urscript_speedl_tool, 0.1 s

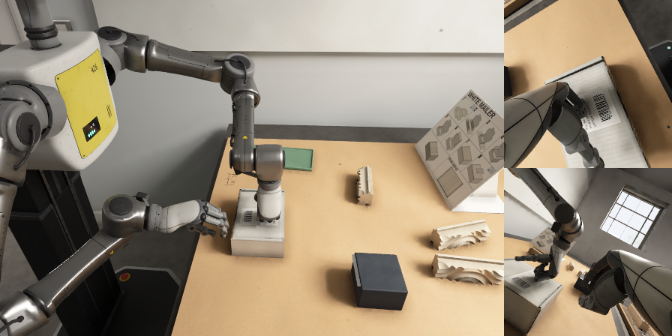R -101 631 655, 59 79 16, 80 -60 2, 17, tips 16 34 134, 25 67 135, 7 67 135, -11 68 132. L 12 736 835, -12 76 64, -14 -65 74, 37, tips 9 10 133, 22 -46 69, 7 -41 68, -11 -41 63. Base. Camera 805, -1 56 83, 100 2 0

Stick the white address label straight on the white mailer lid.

speedl(in_tool([0.000, 0.001, 0.005, 0.06, -0.06, -0.01]), a=5) # right
rq_move(213) # right
set_thumb([0.000, 0.000, 0.000]) # right
set_index([0.000, 0.000, 0.000]) # right
set_middle([0.000, 0.000, 0.000]) # right
set_ring([0.000, 0.000, 0.000]) # right
speedl(in_tool([-0.003, 0.005, -0.004, 0.00, 0.00, 0.00]), a=5) # left
rq_move(162) # left
set_thumb([0.000, 0.000, 0.000]) # left
set_index([0.000, 0.000, 0.000]) # left
set_middle([0.000, 0.000, 0.000]) # left
set_ring([0.000, 0.000, 0.000]) # left
set_base([0.000, 0.000, 0.00])
